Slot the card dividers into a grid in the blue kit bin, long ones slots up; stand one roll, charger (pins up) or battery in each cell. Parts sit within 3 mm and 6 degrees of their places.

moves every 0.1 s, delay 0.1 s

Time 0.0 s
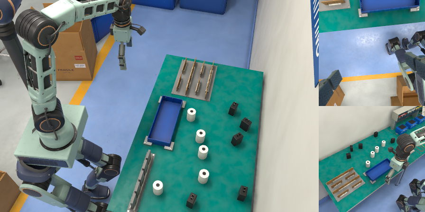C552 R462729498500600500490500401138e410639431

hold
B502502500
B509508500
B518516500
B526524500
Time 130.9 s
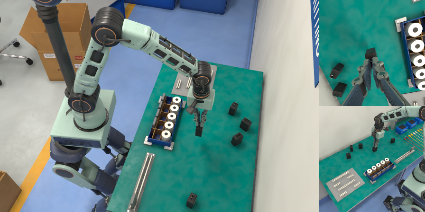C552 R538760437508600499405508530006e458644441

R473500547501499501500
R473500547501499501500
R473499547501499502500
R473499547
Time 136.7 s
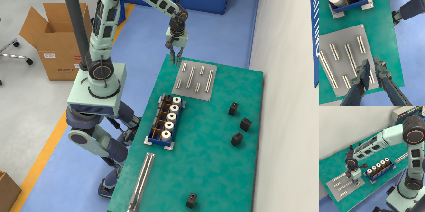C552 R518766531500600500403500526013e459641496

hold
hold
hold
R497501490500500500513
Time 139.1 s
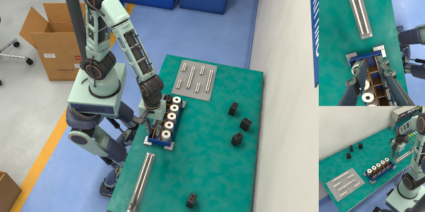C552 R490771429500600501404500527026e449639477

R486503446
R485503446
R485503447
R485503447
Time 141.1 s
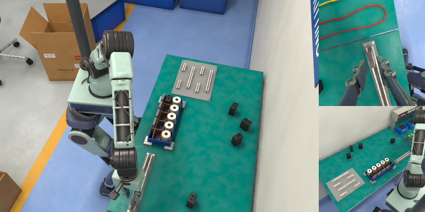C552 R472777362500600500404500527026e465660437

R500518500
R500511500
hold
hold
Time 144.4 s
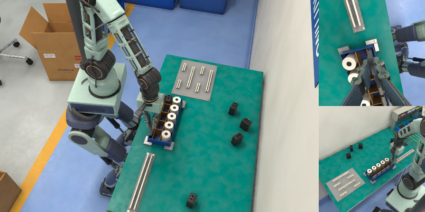C552 R488771440500600500403500526009e443638481

hold
R500507501
R500515502
R500521501
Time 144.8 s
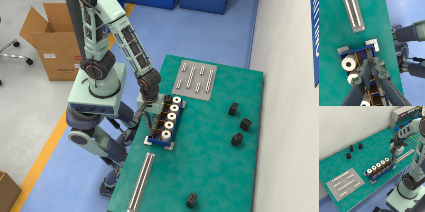C552 R488773440500600500403500526009e445638480

R500523500
R499521500
R499514500
R499507500
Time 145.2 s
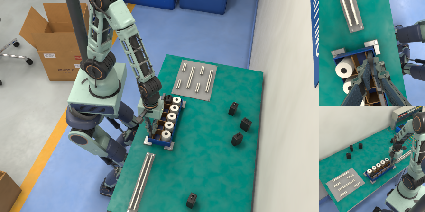C552 R488782440500600500403499526009e454640477

R500502500
hold
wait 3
R501500501
hold
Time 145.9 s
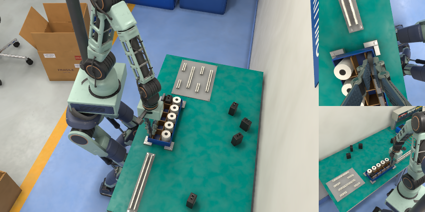C552 R488783440500600500403500526009e455641476

hold
hold
R500500500500501500515
hold
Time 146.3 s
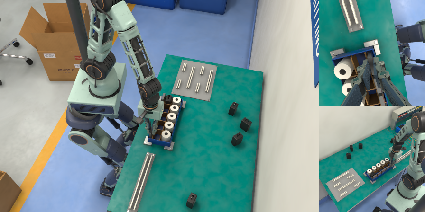C552 R489783441500600500403500526010e455641476

hold
hold
R500490500
R500474500
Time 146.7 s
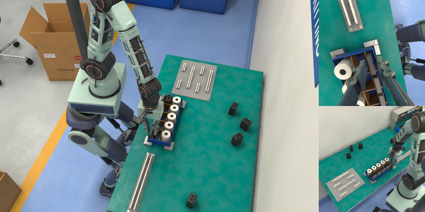C552 R489783441500600500404500527024e456641476

R510469504
R528478510500502500500
R543489515500504500500
R548497517500505500500
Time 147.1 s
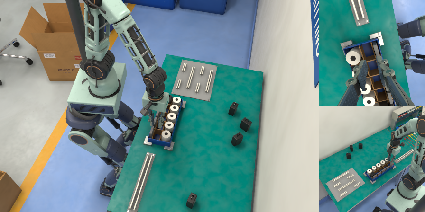C552 R494773443500600500404500528024e448639480

R550500519500505500500
R550501519501505500500
R550500518501506499500
R550500518500506499500
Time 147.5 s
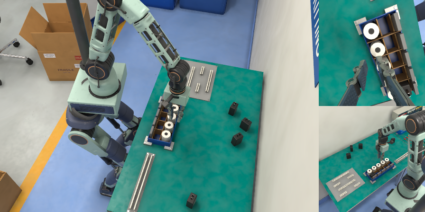C552 R518772451499600500407499536024e460641481

R549501518500505499500
R550501519500505499500
R550500518500505499500
R549500518501505499500
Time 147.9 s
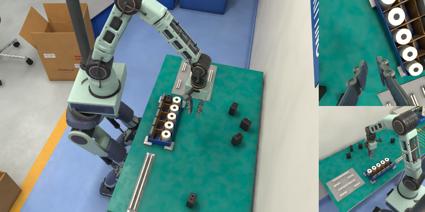C552 R539772459499600499410499544024e474647483

R549501518501506499500
R549501518500506499500
R549501518500505499500e529521504
R549500518500505499500
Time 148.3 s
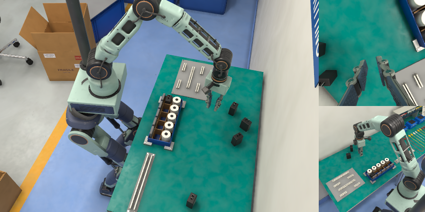C552 R558772466499600500414499550024e488655486

R549500517500505499500
R547501518500505499500
R541501515500504499500
R529501510500502499500
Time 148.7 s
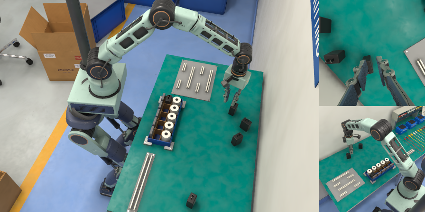C552 R581772475499600500418499558024e501667489

R516500505
R507500501
hold
hold
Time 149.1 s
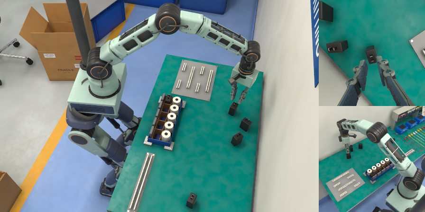C552 R587772477499600500419500558024e506673490

hold
hold
R499506500500500500497
R498513499500499500500
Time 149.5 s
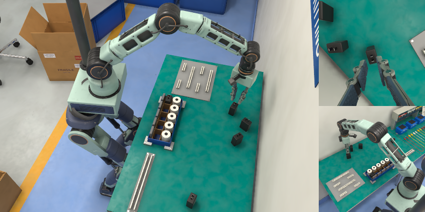C552 R587773477500600500419500558024e506673490

R498517499
R498515500500499499500
R499509500
R500502500
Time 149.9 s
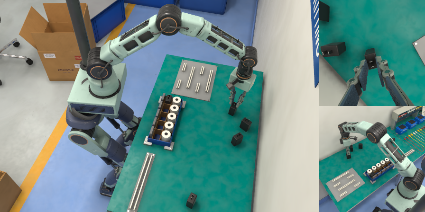C552 R586779477500600500418500557021e507674490

hold
hold
R500500500500500500479
hold
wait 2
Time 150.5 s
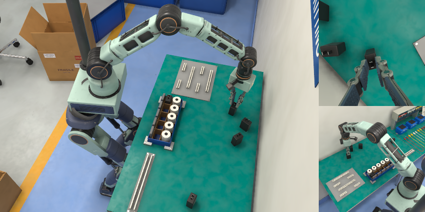C552 R586779476500600500418500557015e507674490

hold
hold
R500494500
R500482500
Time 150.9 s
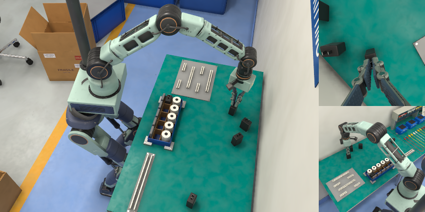C552 R586779476500600500418500557006e507674490

R500469500
R500460500
R499454500
R497451500
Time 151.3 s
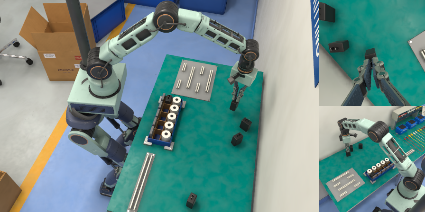C552 R587768477501600500418501557006e504670490

R486458500500498501500
R468472500500496501500
R454486500500495500500
R448494500500494500500
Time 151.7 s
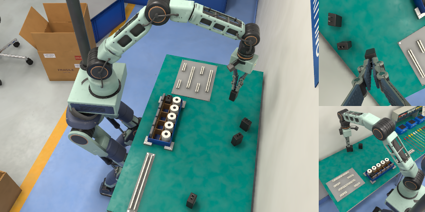C552 R580751476500600500416500555006e495661490

R447499500500494501500
R447500500500495502500
R448499500500495502500
R447499500500494501500
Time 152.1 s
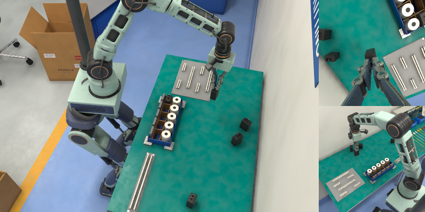C552 R557749476501600500412501548006e476647490

R446499500500494501500
R446499500500495501500
R447500500500495501500
R447500499500494502500
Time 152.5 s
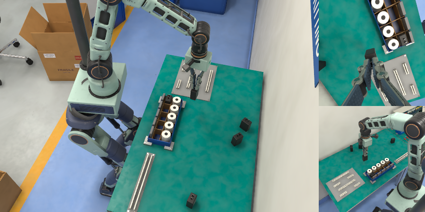C552 R534749476501600500408501540006e456640488

R448501499500494502500
R449506499500495501500
R459518500500495501500
R478534500500495501500
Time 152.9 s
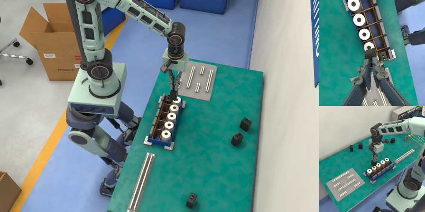C552 R511751476501600500405501532006e435637485

R493540500500496502500
R498531500500498501500
R499517500
R500506500
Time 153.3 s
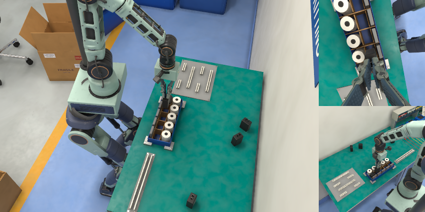C552 R505765476499600500404499527006e440638486

hold
hold
hold
R500504498
R500510496
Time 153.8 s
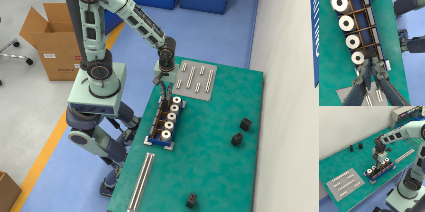C552 R505767476500600500404500526006e441638486

R500515497
R500517499
R500518500
R500518500
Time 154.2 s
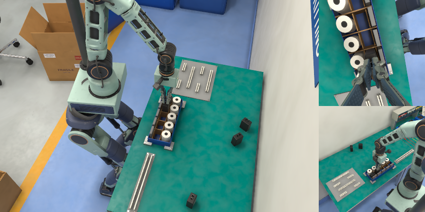C552 R505773475500600500404500527006e447638486

R500515500
R500509500
R500504500
hold
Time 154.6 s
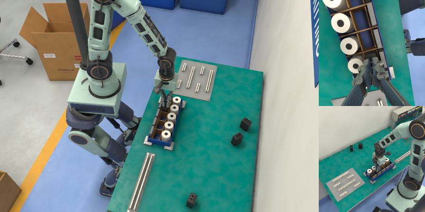C552 R505779475500600500404500526006e453639487

hold
R500502501500500500510
R500502501500500500507
hold
R500500500
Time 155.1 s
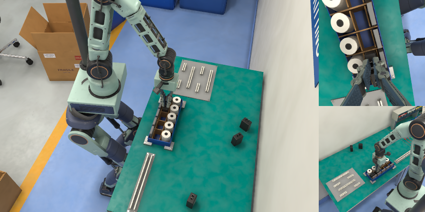C552 R505779475500600500404500527009e453639487

R500491499
R500477500
R510473498500497500500
R528481493500492500500
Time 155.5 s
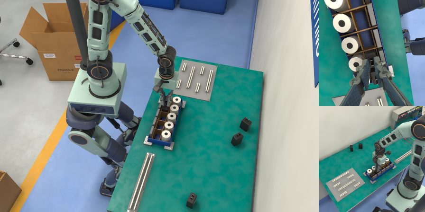C552 R505775475500600500404500526013e449638486

R543491490500487501500
R550498488500484501500
R551501488500483500500
R552503488500483499500
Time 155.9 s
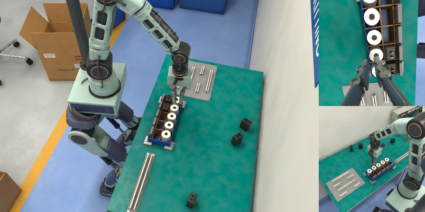C552 R521769471499600500400499509013e458641487

R552503488500482499500
R552502488500482499500
R552502487500483499500
R551502488500483499500
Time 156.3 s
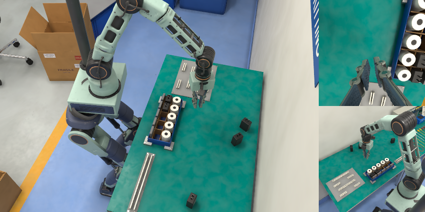C552 R544770466499600500402499483013e477648485

R551502488499483499500
R552502488499482499500
R551503487500483499500
R551503488501483498500
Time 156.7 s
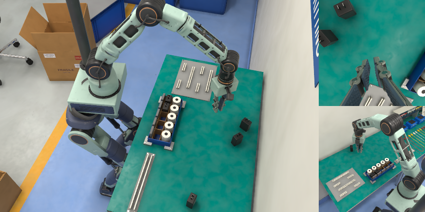C552 R566771461499600500409499458013e493659481

R552502488500483498500
R551501488500483499500
R544502489500487499500
R531502492500493498500
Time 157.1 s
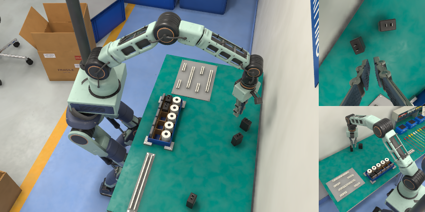C552 R588772456499600500423499436013e508676475

R518500496500497498500
R508500499
hold
hold
